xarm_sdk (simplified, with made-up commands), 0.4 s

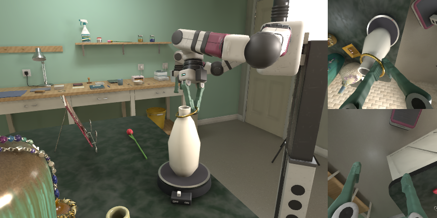R 562 -212 171, 0 0 -100, 0 100 0, 100. L 293 448 251, -11 33 -94, -49 -84 -24, 0. Camera 120 1103 451, 37 -88 -28, -92 -38 -1
right.set_servo_cartesian([562.0, -211.7, 170.8, 180.0, 0.0, 180.0])
right.set_gripper_position(850)
left.set_servo_cartesian([293.1, 448.2, 250.8, -165.6, 14.8, -26.3])
left.set_gripper_position(0)

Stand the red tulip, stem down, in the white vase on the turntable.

right.set_servo_cartesian([562.2, -211.7, 170.7, 180.0, 0.0, 180.0])
left.set_servo_cartesian([292.6, 446.6, 250.6, -165.5, 14.7, -26.4])
left.set_gripper_position(111)
